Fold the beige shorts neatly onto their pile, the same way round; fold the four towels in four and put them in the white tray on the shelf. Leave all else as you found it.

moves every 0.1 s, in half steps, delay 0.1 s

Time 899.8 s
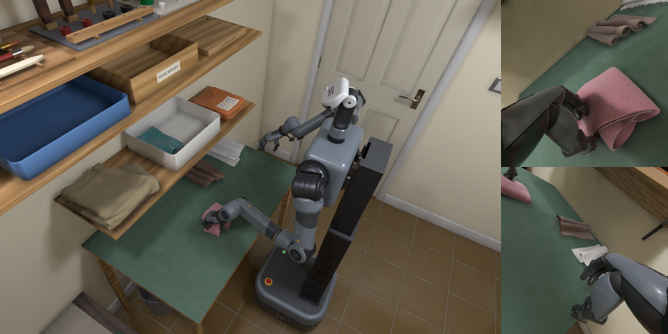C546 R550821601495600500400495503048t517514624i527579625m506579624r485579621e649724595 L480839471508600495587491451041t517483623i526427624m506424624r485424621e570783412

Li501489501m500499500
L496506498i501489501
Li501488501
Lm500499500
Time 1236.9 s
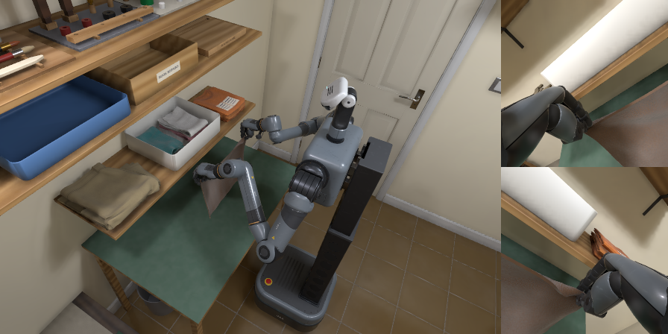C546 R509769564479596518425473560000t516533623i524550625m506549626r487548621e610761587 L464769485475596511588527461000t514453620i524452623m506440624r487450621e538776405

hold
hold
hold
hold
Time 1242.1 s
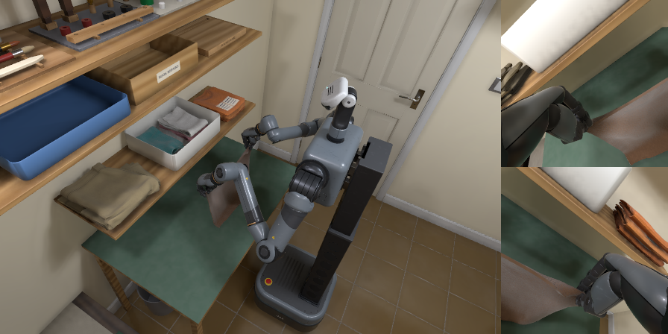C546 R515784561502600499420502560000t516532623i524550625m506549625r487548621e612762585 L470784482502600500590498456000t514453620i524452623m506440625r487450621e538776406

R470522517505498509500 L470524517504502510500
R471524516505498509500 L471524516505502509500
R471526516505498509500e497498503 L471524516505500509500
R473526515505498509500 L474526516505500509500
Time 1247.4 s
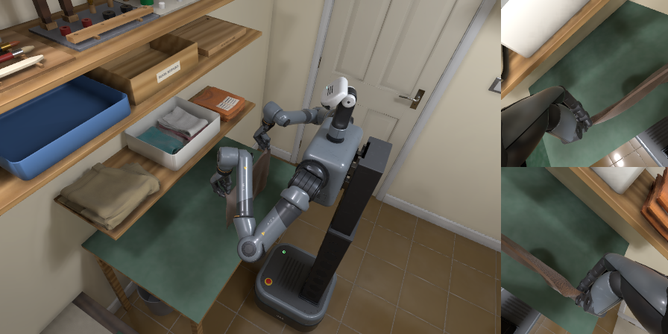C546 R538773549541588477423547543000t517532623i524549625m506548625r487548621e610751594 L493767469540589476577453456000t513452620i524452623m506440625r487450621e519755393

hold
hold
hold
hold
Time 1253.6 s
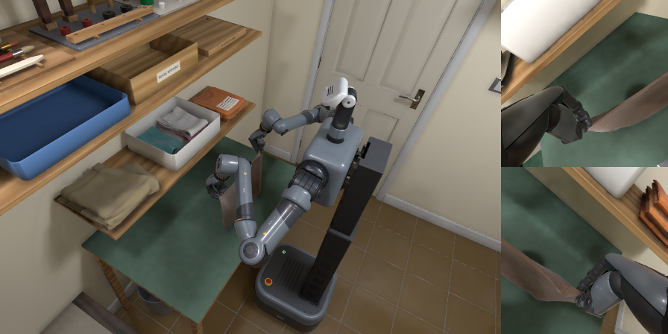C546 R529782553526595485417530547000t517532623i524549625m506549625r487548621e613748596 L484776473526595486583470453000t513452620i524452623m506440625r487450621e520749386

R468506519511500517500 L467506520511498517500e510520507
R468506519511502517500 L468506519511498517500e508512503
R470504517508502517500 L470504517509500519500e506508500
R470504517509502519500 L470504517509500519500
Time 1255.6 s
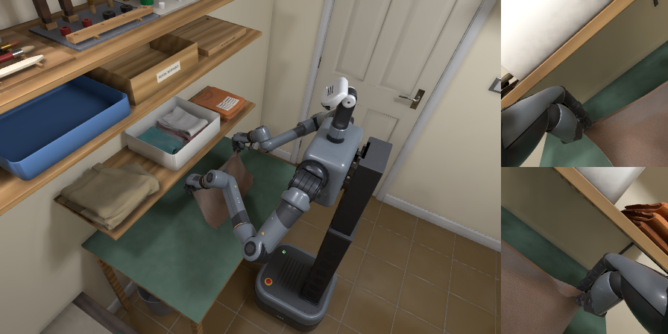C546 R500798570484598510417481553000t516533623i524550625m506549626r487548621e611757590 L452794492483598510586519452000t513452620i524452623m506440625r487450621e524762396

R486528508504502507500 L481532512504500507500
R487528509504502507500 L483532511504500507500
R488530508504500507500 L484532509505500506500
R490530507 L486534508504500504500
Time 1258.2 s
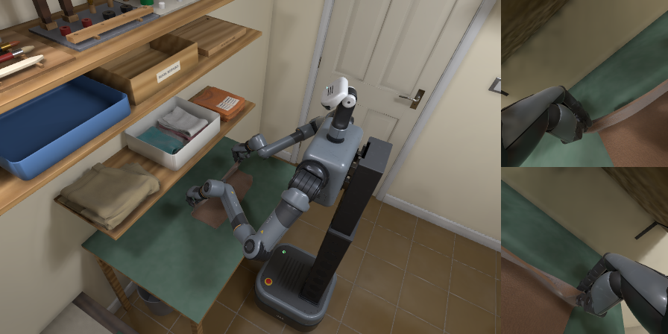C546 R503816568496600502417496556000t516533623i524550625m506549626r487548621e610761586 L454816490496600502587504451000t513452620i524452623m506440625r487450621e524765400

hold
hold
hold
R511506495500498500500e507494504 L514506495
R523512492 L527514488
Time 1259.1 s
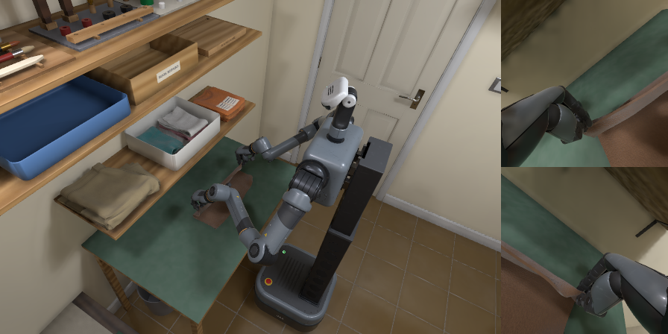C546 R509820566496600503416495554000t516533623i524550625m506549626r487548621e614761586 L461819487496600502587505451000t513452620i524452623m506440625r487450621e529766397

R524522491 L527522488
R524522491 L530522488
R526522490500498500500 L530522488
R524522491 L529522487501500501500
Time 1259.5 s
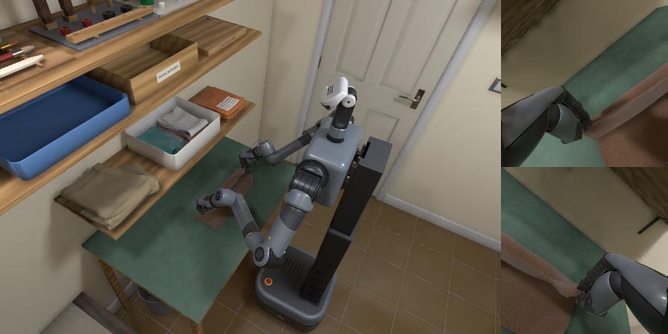C546 R514824564496600502415495553000t516533623i524550625m506549626r487548621e619762585 L468824485496600502587505451000t513452620i524452623m506440625r487450621e534767394

R524524491500498500500 L527524488
R522524491500498500500 L527526488
R522526491500498500500e513500499 L527526488
R520524492500496500500 L524524488
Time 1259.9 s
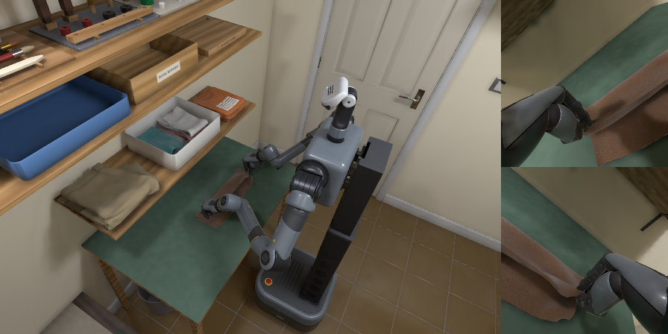C546 R519829561496600502414495551000t516533623i524550625m506549626r487548621e623763584 L474829482495600503587505451000t513452620i524452623m506440625r487450621e540768391

R513516496 L516516493
R504506499
hold
hold
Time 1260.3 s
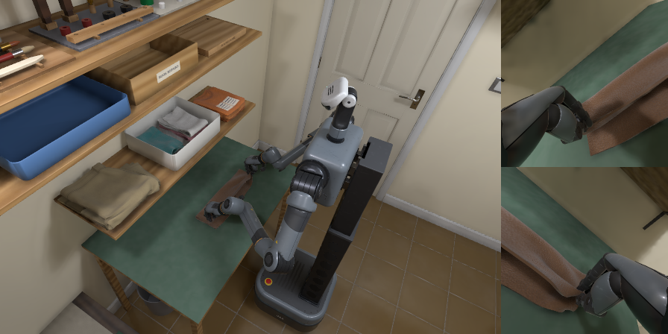C546 R521832561496600502414495550000t516533623i524550625m506549626r487548621e625763584 L477832481495600503587506451000t513452620i524452623m506440625r487450621e544769390

hold
hold
R503504497 L503504497
R504510496501500501500 L506510495
R507512496 L509514495
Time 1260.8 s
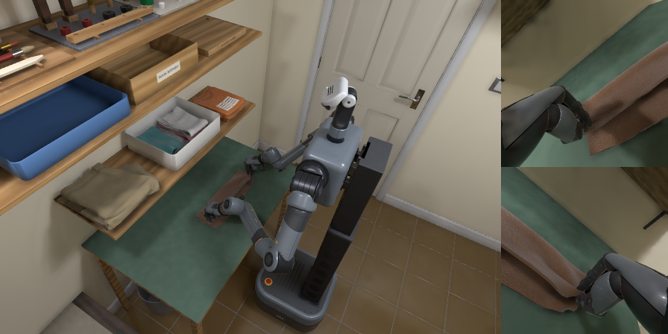C546 R522833560496600502414495550000t516533623i524550625m506549626r487548621e625763584 L477833481495600503587505451000t513452620i524452623m506440625r487450621e544769390

R507512496501498501500 L509514495501500501500
R507514496501498501500 L507512496
R506512497 L506512495
L504508496
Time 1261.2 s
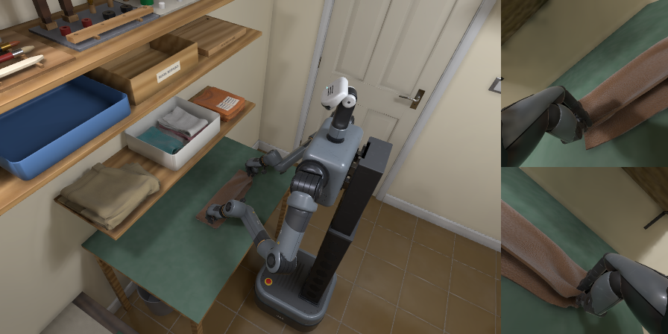C546 R523836560495600503413494549000t516533623i524550625m506549626r487548621e626764583 L478835480495600503587506451000t513452620i524452623m506440625r487450621e546770390

R500502500
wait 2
Rt504531487i498479490m500489493 Lt507479490i499514493
R500498500t503520493i499491496m500499497r499508502 Lt506491496i500504498m500503498r499493501
Rt501498500i501512501m500514500r498521502 L500498500500500503500t502515503i501486502m500490500r498483502
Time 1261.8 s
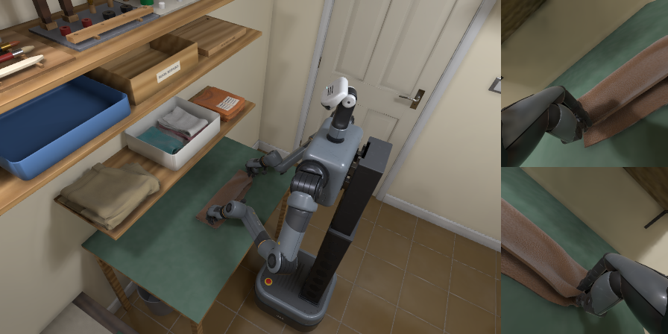C546 R523836559494600503413494550000t516533623i524550625m506549625r487548621e626764582 L479836479495600503587506451000t513452620i524452623m506440625r487450621e547770390

Rt500482501i503528501m500529500r497532502 Lt502529504i503472502m500484500r498473501
Rt501478501i503529500m500527500r498522499 Lt500532504i503472501m500485499r498479500
R500498500t500480500i502521498m500517499r499510498 Lt502526502m500488500r499489499
Rt500492500i501509499m500507499r500505498 Lt502513500r499494499
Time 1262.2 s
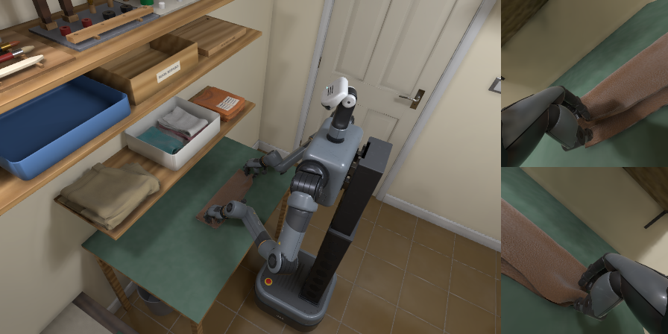C546 R523836559494600503413493549035t517520624i526571626m506573625r485575623e626764582 L479836479493600503587507451031t515474623i526429625m506426625r485426622e547770390

R500498500t500499500 L500498500t502505500
hold
R500498500501500501500
Rt500501500
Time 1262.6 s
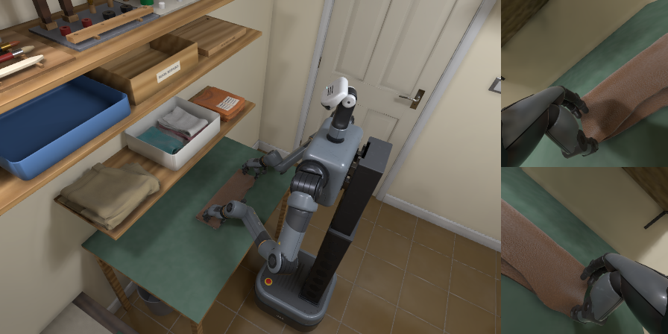C546 R523836559494600503413493549051t517512624i527580625m506580624r484580621e626764583 L479836479494600503587507451050t517487624i527421625m506420625r484420621e547770390

L501498501
hold
hold
L500500500500498500500
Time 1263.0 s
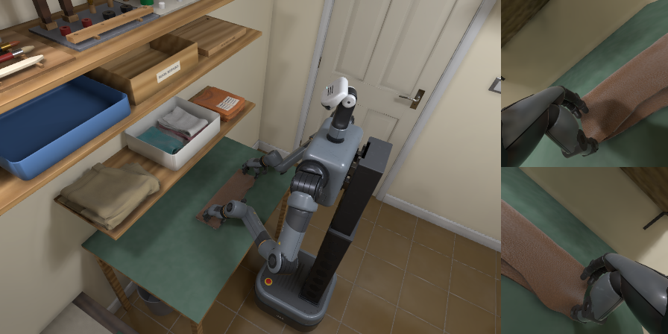C546 R523836559494600504413493549050t517513624i527580625m506580624r484580621e626764582 L479836479494600503587507451050t517487624i527420625m506420625r484420621e547770390

R501498499
hold
hold
hold
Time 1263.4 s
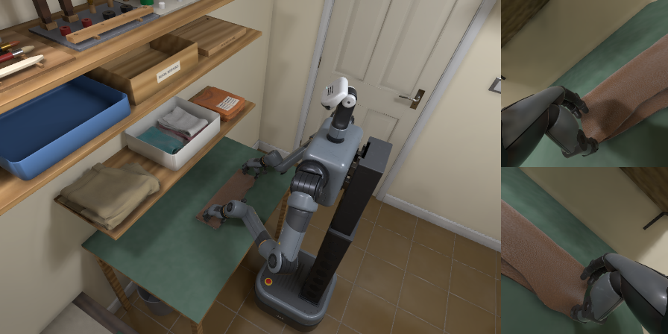C546 R523835559494600504413493549050t517513624i527580625m506580624r484580621e626764582 L479836479493600503587507451050t517487624i527420625m506420625r484420621e548770390

R500470503499500499500t500499500m500501500r500501500 L500468497499502499500e484484485
R500442503497498497500 L500440494499504496500e475472474
R497440497497488497500 L496438487499510496500e471460467
R493452493497480497500 L492452474497516497500e470450459
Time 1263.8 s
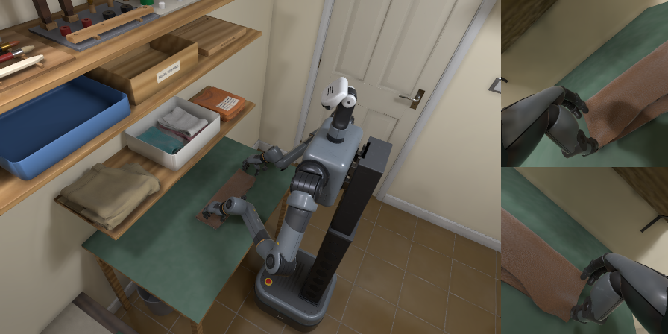C546 R523828560495600503413494548051t517513624i527580625m506581624r484581621e627762585 L479828479495600503586506450050t517487624i527420625m506420625r484420621e545767387

R485462484499476496500 L483460456497522497500
R480468475499472496500 L479468440499526496500
R477476470499470496500 L475476433499526496500
R476484468500470497500 L475484433497526497500
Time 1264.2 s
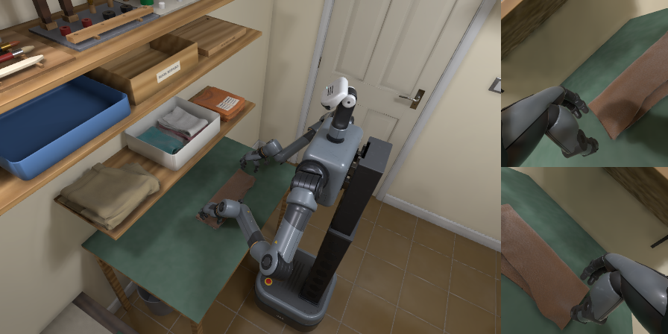C546 R520820556497600501405497530051t517513624i527580625m506581624r484581621e624756590 L475820468498600502576503436050t517487624i527420625m506420625r484420621e539753377

R476490468499470499500 L478490436499526499500
R476494468499468499500e466484513 L478494438499526499500
R476496468499468499500 L481498439499526499500
R474496467500470500500 L481498441499526499500
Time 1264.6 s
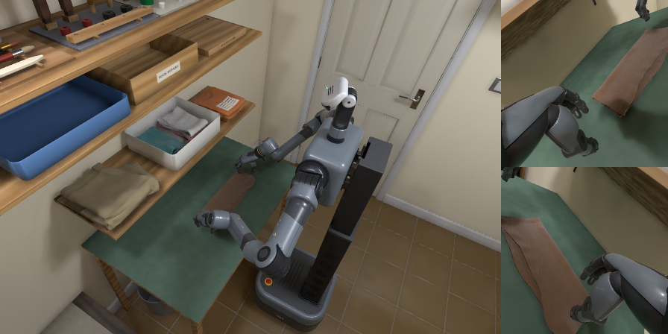C546 R515818548499600500400499507051t517513624i527580625m506581624r484581621e617754592 L470817454499600501562502422050t517487624i527420625m506420625r484420621e533732370

R476496468500472500500 L482498446499522499500
R478498471500476500500 L485498451499520499500
R481498474499480499500 L485498454499518499500
R484498477499482499500 L484498460500514500500
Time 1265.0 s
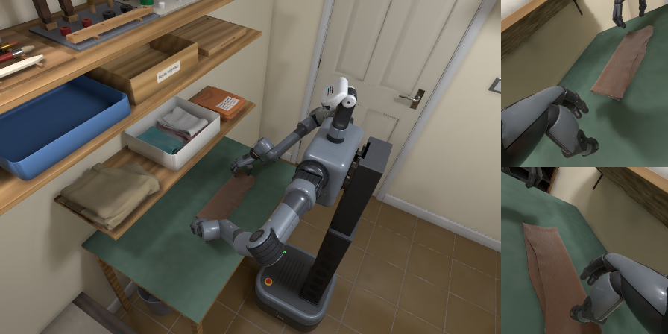C546 R510818542499600500401499488051t517513624i527580625m506581624r484581621e610752593 L467817443499600501548501412050t517487624i527420625m506420625r484420621e525713371

R484498480500484500500 L490498466499512499500
R484498480500484500500 L493500469499512499500
R484498477500484500500 L493498469500514497500
R478498468500480500500 L490500457500520497500
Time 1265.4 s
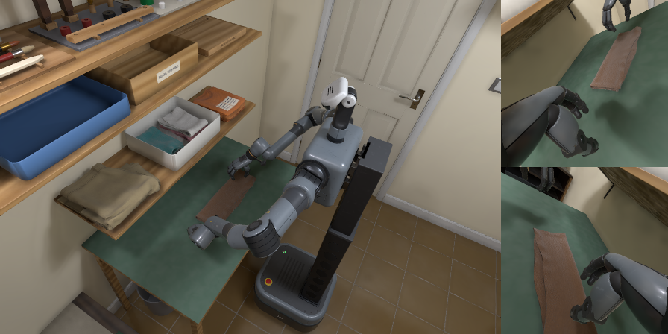C546 R506817537499600500403499475051t517513624i527580625m506581624r484581621e604751593 L464817435499600500540501408050t517487624i527420625m506420625r484420621e522706374

R472500461500474500500 L483498447500524500500e507518493
R478500471500480500500 L487500463500516500500
hold
L501498499
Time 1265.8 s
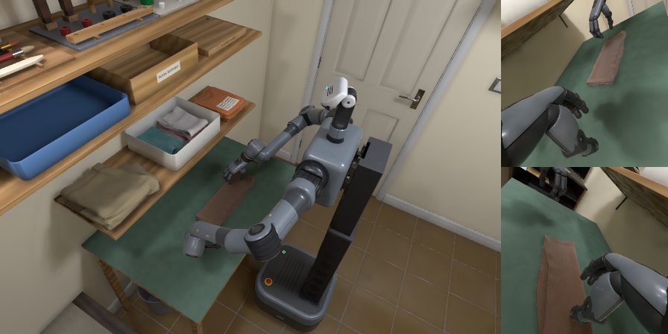C546 R501817531500600500408500461051t517513624i527580625m506581624r484581621e596750592 L461817427499600500529500404050t517487624i527420625m506420625r484420621e523708373

hold
hold
hold
R484504477500492497500
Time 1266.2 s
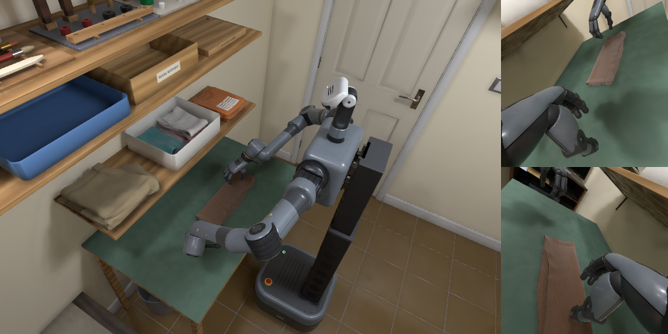C546 R502817531499600500408499461051t517513624i527580625m506581624r484581621e596750592 L462816427500600500529500404050t517487624i527420625m506420625r484420621e523708373

R469508458500482497500
R462508451501478499500
R463510452501478499500e437492477
R465512451501478499500e437490474 L500500500
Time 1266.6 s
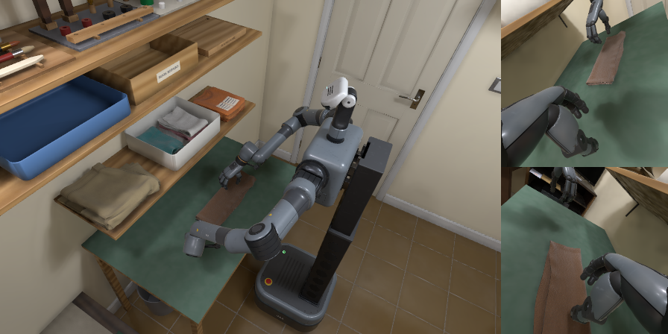C546 R496819522501600500413501450051t517513624i527580625m506581624r484581621e587750589 L461816427500600500529500404050t517487624i527420625m506420625r484420621e523708373

R466512452501478499500
R466512452501478499500
R466514452501480499500
R466516452501480499500
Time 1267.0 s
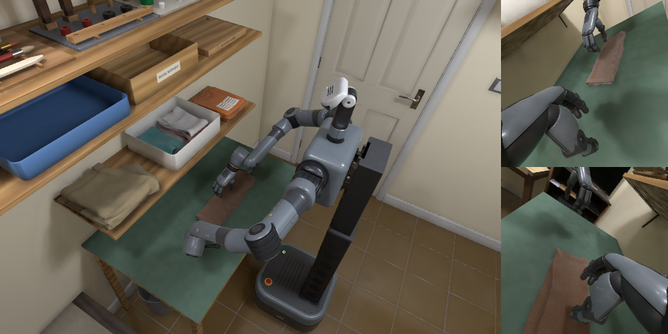C546 R488822512502600502423503437051t517513624i527580625m506581624r484581621e574748582 L461816427500600500529500404050t517487624i527420625m506420625r484420621e523708373

R466518452501478499500
R466516452501478499500
R466516452501480499500
R465516451501484499500
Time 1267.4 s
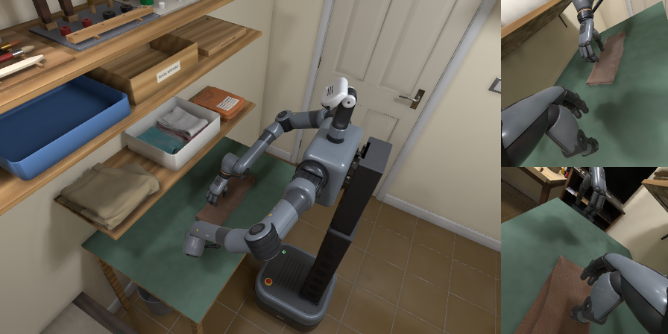C546 R481826502503600504434505425051t517513624i527580625m506581624r484581621e562746572 L461816427500600500529500404050t517487624i527420625m506420625r484420621e523708373

R465518448501486499500
R465520448501488499500
R463522449500490500500
R468526454501490501500
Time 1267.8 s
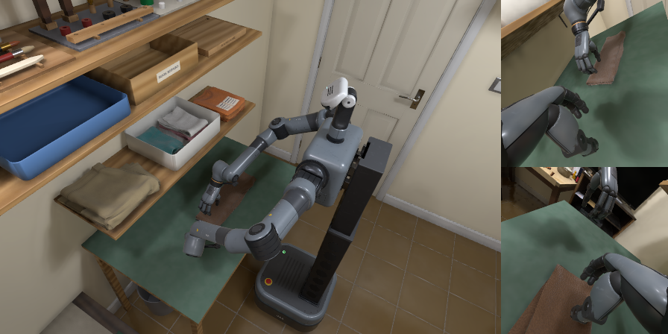C546 R473830491505600505442507419051t517513624i527580625m506581624r484581621e553746557 L461816427500600500529500404050t517487624i527420625m506420625r484420621e523708373

R476532462501490501500e479500413
R485542475500492500500e486498415
R491546487
R496530496501498501500
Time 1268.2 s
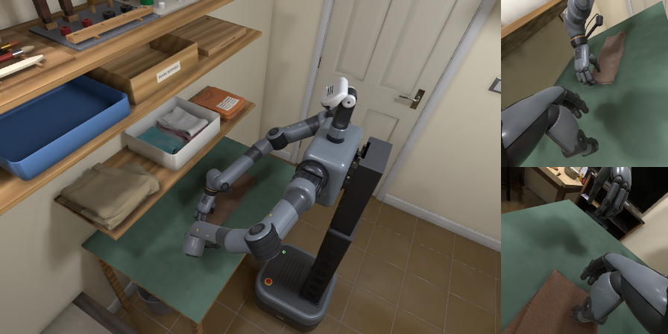C546 R469838483504600505448507415051t517513624i527580625m506581624r484581621e549747538 L461816427500600500529500404050t517487624i527420625m506420625r484420621e523708373

R500510500
hold
hold
hold
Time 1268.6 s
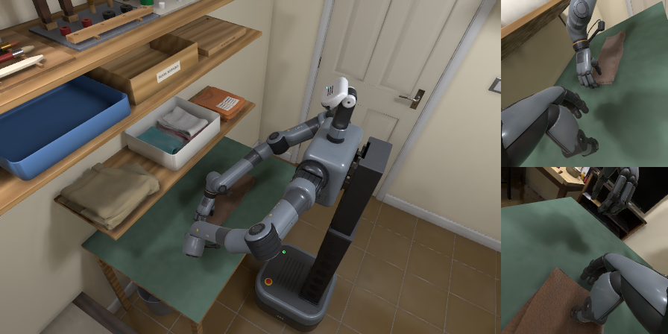C546 R468840483504600506448507415051t517513624i527580625m506581624r484581621e549748531 L461816427500600500529500404050t517487624i527420625m506420625r484420621e523708373

R500504500
R500506500
R500506500
R501504501
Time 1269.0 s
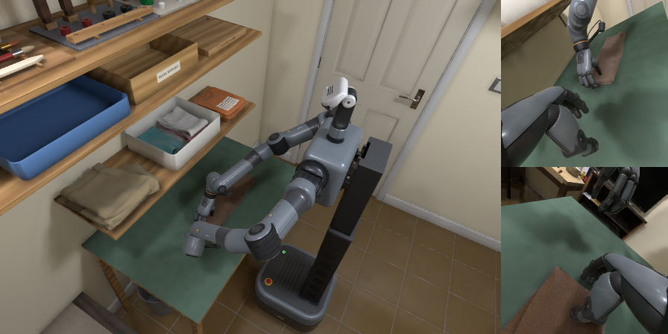C546 R468841483504600506448507415052t517512624i527580625m506581624r484581621e550748530 L461816427500600500529500404050t517487624i527420625m506420625r484420621e523708373

R501504501
R501506501
hold
Ri500501500
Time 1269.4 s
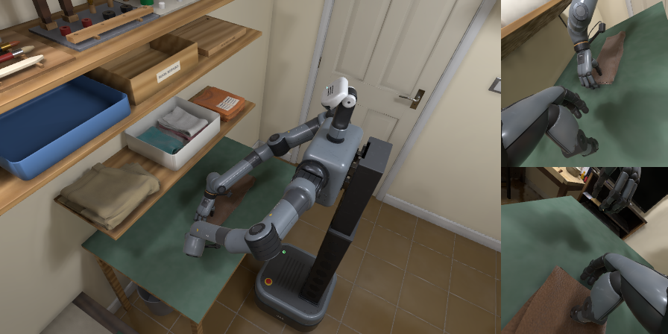C546 R468842483504600506448507415051t517513624i527580625m506581624r484581621e550748528 L461816427500600500529500404050t517487624i527420625m506420625r484420621e523708373

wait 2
Rt500505500i500495500m500495500r500495500
hold
Rm500495500r500495500
Rt500505500i500495500m500495500r500495500
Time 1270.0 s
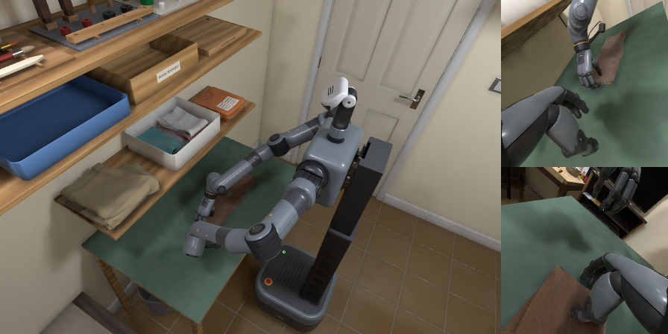C546 R468842483504600506448507415048t517513624i526578625m506577624r485577621e550749528 L461816427500600500529500404050t517487624i527420625m506420625r484420621e523708373

Ri500495500m500495500r500495500
Rt500501500i500495500m500495500r500495500
Ri499494500m500495500r500495500
Ri499494500m500495500r500495500
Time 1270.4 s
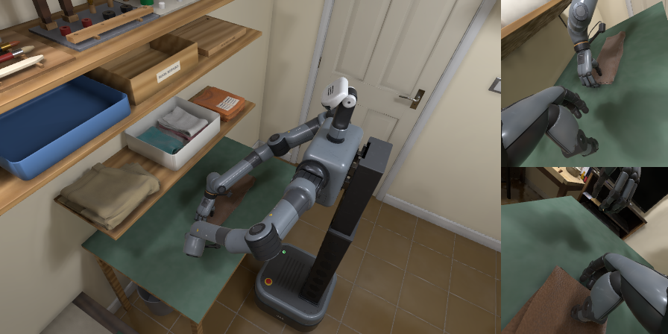C546 R468842483504600506448507415043t516514624i526576625m506571624r485571621e550749528 L461816427500600500529500404050t517487624i527420625m506420625r484420621e523708373

Ri499494500m500495500r500495500
Ri499493499m500495500r500495500
Ri499492499m500495500r500495500
Rm500495500r500495500
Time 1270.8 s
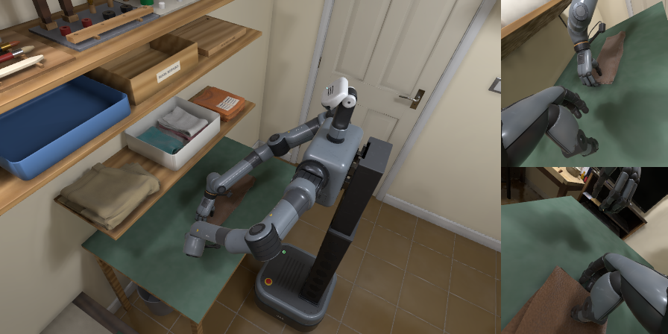C546 R468842483504600506448507415037t516513624i526570625m506565625r486565621e550749528 L461816427500600500529500404050t517487624i527420625m506420625r484420621e523708373

Ri500495500m500495500r500495500
R500504500i500496500m500495500r500495500
Ri500496500m500495500r500495500
Ri500495500m500495500r500495500
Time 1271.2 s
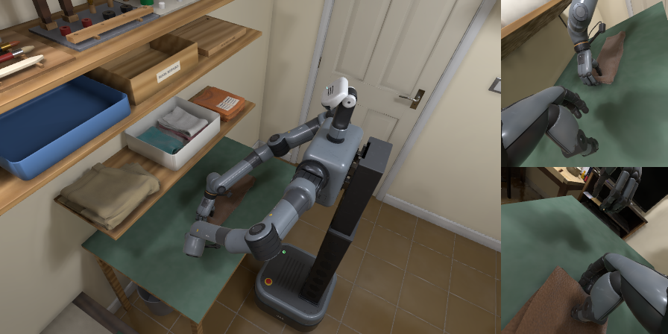C546 R468842483504600506448507415031t516513624i525563625m506559625r486559621e550748528 L461816427500600500529500404050t517487624i527420625m506420625r484420621e523708373

Ri500496500m500495500r500495500
Ri500495500m500495500r500495500
Ri500495500m500494500r500495500
R500504503i500495500m500494500r500495500
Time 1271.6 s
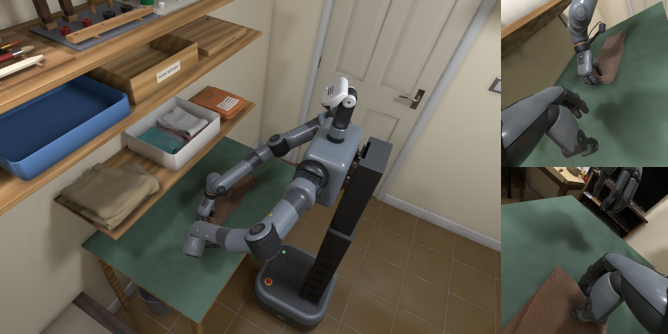C546 R468842483504600506448507415026t516514624i524558625m506553625r487554621e550748527 L461816427500600500529500404050t517487624i527420625m506420625r484420621e523708373

Ri500495500m500495500r500495500
Ri499495500
Ri499494500
Ri499494499
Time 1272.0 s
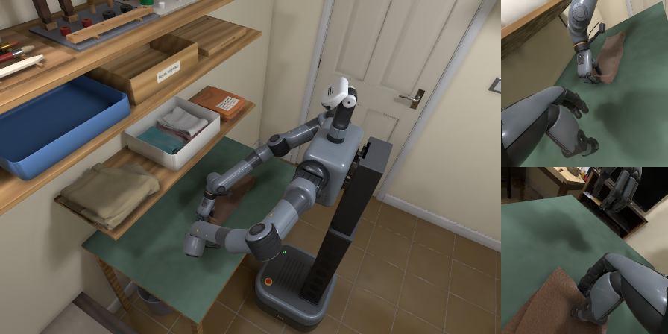C546 R468842483504600506448507415020t517514624i524553625m506548625r487548621e550748527 L461816427500600500529500404050t517487624i527420625m506420625r484420621e523708373

Rt501520498i499493497m500496498
Rt502533493i499487494m500493496
Rt504543487i499484491m500490494
Rt504540487i499486493
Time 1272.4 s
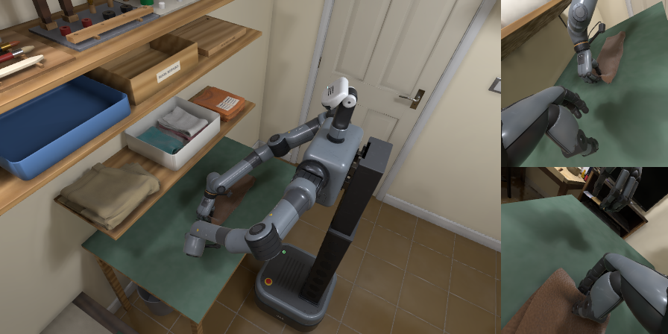C546 R469842484504600507448508415007t517521624i523544622m506546624r487548621e550748527 L462816427499600500529500404050t517487624i527420625m506420625r484420621e523708373

Ri499486493 L497502500501502499500
Rt503537487
Rt503538486i499485492 L499502499500500500500
R500504494
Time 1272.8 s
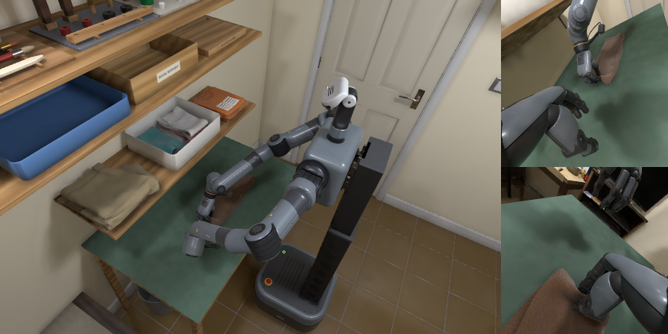C546 R468842484504600507448508415005t517523624i523544622m506546624r487548621e550748527 L461816427500600500528500404050t517487624i527420625m506420625r484420621e523709373

Rt504538486
R500502497
hold
R500504497t504538486
